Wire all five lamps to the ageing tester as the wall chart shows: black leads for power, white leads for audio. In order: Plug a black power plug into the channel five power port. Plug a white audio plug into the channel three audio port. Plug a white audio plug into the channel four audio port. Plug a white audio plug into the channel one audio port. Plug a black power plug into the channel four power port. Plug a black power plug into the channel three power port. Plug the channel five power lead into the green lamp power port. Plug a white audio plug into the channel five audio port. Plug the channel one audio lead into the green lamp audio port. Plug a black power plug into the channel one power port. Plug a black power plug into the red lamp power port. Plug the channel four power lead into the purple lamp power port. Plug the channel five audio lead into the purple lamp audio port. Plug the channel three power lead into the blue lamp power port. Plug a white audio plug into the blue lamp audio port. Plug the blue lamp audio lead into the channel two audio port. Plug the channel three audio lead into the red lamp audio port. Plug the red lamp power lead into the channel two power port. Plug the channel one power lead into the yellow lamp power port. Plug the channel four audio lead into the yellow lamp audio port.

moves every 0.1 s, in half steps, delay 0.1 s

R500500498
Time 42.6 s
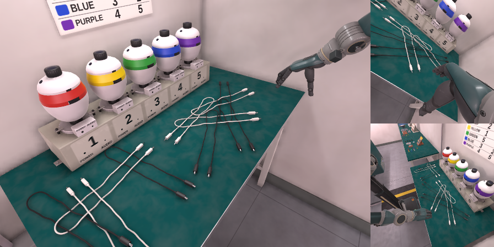C540 R600600419500600500421500562096t515488623i521606624m504606625r487607622l472604602e658488371

Rm500498500
Ri498500500m500481499r500489501l500498501
Ri496500500m500456485r500458494l502476507
Ri495500500m502445462r502437467l506446496
Rm502460457r503450448l507440468
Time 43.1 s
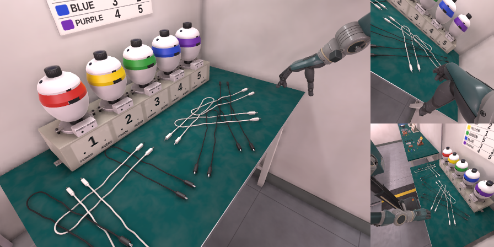C540 R600601419500600500421500561085t515488623i518605624m504571617r487576620l473588608e658488371

Ri498500500m502484470l505463455
Rm501496488l501490465
Rm500499494l500500486
Rm500500495r500501495l500501494
hold
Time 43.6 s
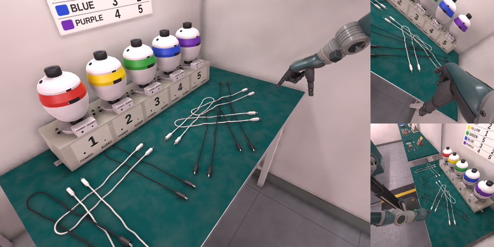C540 R600601419500600500421500561072t515488623i515605624m506543577r490539570l478538562e658488371

R500502498498506500500r500500498
R504504500496516498500r500500499
R508508501492526499500
R510510503490536499500e510518497
R513512505488546499500e510522499
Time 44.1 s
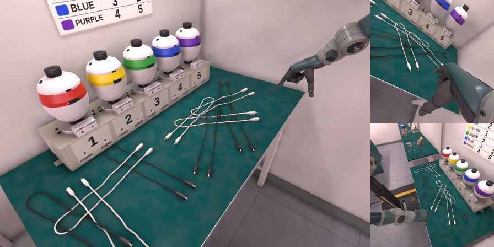C540 R601602420500600496429503571072t515488623i515606624m506544574r490540566l479539560e659490370

R515514507486554499500e514528497
R515514511486562499500e516534497
R517514514488570501500e516542497
R516510517492578503500e516546497
R516508519494582505500e514548499
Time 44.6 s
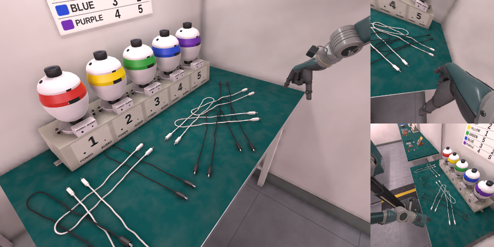C540 R605605422494599486474512596072t515488623i515606624m506544574r490540566l479539560e663497369

R514502521498584504500e510550501
R514498523503586506500e505550506
R512492523509584505500e505548506
R512486523515582507500e501546508
R512480521519578506500e497546510
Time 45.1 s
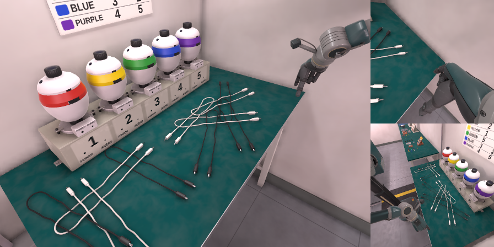C540 R609605429481598497544511589072t515488623i515606624m506544574r490540566l479539560e666509368

R514476521521574506500e497542510
R514472519521566506500e495534513
R513474515521558506500e491526515
R509474511520548504500
R509476507518538502500
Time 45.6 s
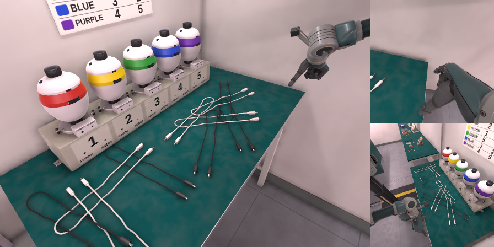C540 R613598435482594528587502549072t515488623i515606624m506544574r490540566l479539560e664519371

R505478506516528502500
R502486502510518503500
R500492500506510501500
hold
hold
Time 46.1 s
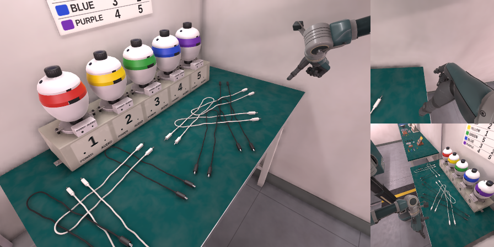C540 R613595437486591538594500535072t515488623i515606624m506544574r490540566l479539560e663519373

R500500498
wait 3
R500498496
hold
R500498496
hold
hold
B501500501
B508497507
B520491517
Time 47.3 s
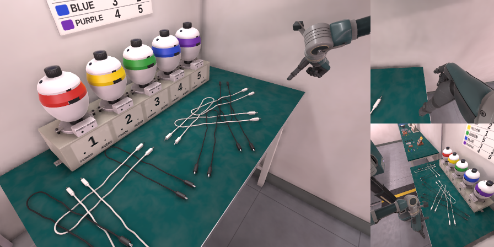C540 R613595437486591538594500535072t515488623i515606624m506544574r490540566l479539560e663519373

B535485529
B547481538
B555479545
Re505506491 B558478548
Re509514489 B556478547
